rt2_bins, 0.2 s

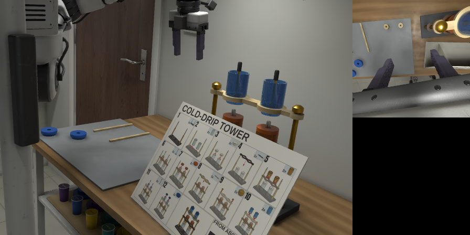R 734 -48 382, 13 -2 -99, -7 -100 1, 75. Base. Camera -218 -710 548, 77 56 -30, 60 -79 8

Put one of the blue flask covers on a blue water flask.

0 123 165 113 129 134 150 81 128 128 128
